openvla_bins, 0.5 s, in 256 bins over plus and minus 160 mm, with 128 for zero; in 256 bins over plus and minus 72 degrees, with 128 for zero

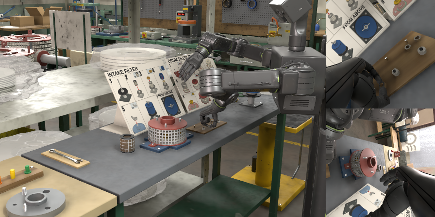R 106 -139 1850, -53 76 37, -27 27 -93, 72, tips 13 -3 104, 18 82 105, 4 81 105, -11 82 102, -23 82 89. L 202 86 1863, -1 96 28, 80 17 -57, 3, tips 15 -27 90, 15 -49 91, 5 -37 54, -8 -34 49, -18 -34 44. Base. Camera 614, 1 -96 -28

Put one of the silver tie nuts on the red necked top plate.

128 128 128 128 128 128 228 128 128 128 128 128 128 128 128 128 128 128 128 128 128 128 106 95 85 128 110 123 1 128 128 128 128 128 128 128 128 128 128 128 128 128 128 128 128 128 128
